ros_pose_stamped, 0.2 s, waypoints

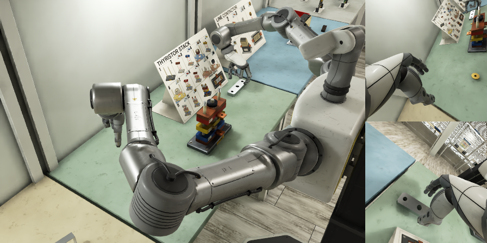R 579 -496 61, -1 0 -100, -100 -3 1, 67, tips 12 9 134, 25 93 135, 7 92 135, -11 44 71. L 565 338 285, 0 0 -100, -76 65 0, 69, tips 12 -8 134, 26 -93 136, 7 -93 135, -11 -44 71. Base. Camera -81 903 987, 46 -64 -62, -81 -58 0
right_pose: {position: {x: 0.5787, y: -0.4964, z: 0.0614}, orientation: {x: 0.716, y: -0.698, z: -0.002, w: 0.002}}
right_gripper: {position: 0.0673}
right_thumb: {thumb_x: 0.0118, thumb_y: 0.0091, thumb_z: 0.1340}
right_index: {index_x: 0.0252, index_y: 0.0927, index_z: 0.1354}
right_middle: {middle_x: 0.0067, middle_y: 0.0924, middle_z: 0.1355}
right_ring: {ring_x: -0.0107, ring_y: 0.0438, ring_z: 0.0710}
left_pose: {position: {x: 0.5651, y: 0.3383, z: 0.2847}, orientation: {x: 0.421, y: -0.907, z: -0.001, w: 0.001}}
left_gripper: {position: 0.0692}
left_thumb: {thumb_x: 0.0116, thumb_y: -0.0079, thumb_z: 0.1335}
left_index: {index_x: 0.0259, index_y: -0.0932, index_z: 0.1357}
left_middle: {middle_x: 0.0072, middle_y: -0.0935, middle_z: 0.1352}
left_ring: {ring_x: -0.0108, ring_y: -0.0437, ring_z: 0.0710}
base: {forward: 0.0000, left: 0.0000, turn_left: 0.000}

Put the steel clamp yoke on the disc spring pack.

right_pose: {position: {x: 0.5794, y: -0.4960, z: 0.0581}, orientation: {x: 0.719, y: -0.695, z: 0.001, w: 0.003}}
right_gripper: {position: 0.0674}
right_thumb: {thumb_x: 0.0116, thumb_y: 0.0084, thumb_z: 0.1340}
right_index: {index_x: 0.0252, index_y: 0.0929, index_z: 0.1354}
right_middle: {middle_x: 0.0066, middle_y: 0.0926, middle_z: 0.1355}
right_ring: {ring_x: -0.0107, ring_y: 0.0441, ring_z: 0.0703}
left_pose: {position: {x: 0.5650, y: 0.3386, z: 0.2846}, orientation: {x: 0.421, y: -0.907, z: 0.000, w: 0.002}}
left_thumb: {thumb_x: 0.0117, thumb_y: -0.0078, thumb_z: 0.1335}
left_index: {index_x: 0.0258, index_y: -0.0933, index_z: 0.1357}
left_middle: {middle_x: 0.0072, middle_y: -0.0936, middle_z: 0.1353}
left_ring: {ring_x: -0.0108, ring_y: -0.0437, ring_z: 0.0711}
base: {forward: -0.0001, left: 0.0000, turn_left: 0.000}
